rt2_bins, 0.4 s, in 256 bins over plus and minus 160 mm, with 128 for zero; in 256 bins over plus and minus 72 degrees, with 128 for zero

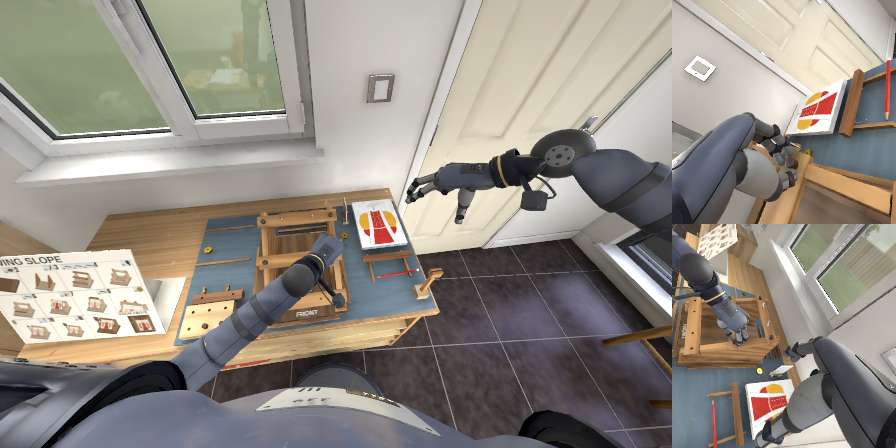R 494 -182 1171, 5 13 -99, 37 92 14, 96, tips 15 -12 123, 24 106 124, 7 107 125, -10 40 66, -22 39 60. L 482 50 946, 45 2 -89, -76 53 -37, 13, tips 15 -32 124, 24 -62 125, 6 -57 124, -10 -43 56, -22 -42 51. Base. Head 6 52. Camera 125 8 1558, 61 6 -79, 11 -99 0

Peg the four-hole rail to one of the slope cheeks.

0 128 128 128 128 128 128 0 128 128 128 128 128 128 128 128 128 128 128 128 128 128 128 118 138 152 128 135 129 164 128 134 129 128 122 128 128 118 129 128 129 132 128 130 132 128 128 128 128 128
